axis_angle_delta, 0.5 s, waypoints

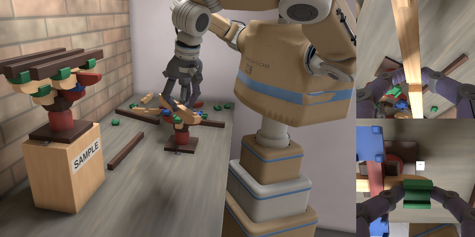R 347 -86 138, 0 -1 -100, -52 -85 1, 27, tips 0 -20 146, 0 24 147. L 454 173 237, 3 -26 -97, 99 10 0, 12, tips 0 12 145, 0 -16 146. Base. Camera 673 848 487, -28 -88 -37, -95 30 1

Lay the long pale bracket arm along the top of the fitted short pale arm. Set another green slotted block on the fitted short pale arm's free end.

right position: 0.0 0.0 0.0; rotation: 0.76 0.28 0.59 0.9; gripper: 4.7; thumb: 0.0 -1.2 0.0; index: 0.0 0.8 0.0
left position: 0.0 -0.1 0.1; gripper: 0.1; thumb: 0.0 -2.5 -1.4; index: 0.0 4.0 -2.5
base: 0.0 0.0 0.0
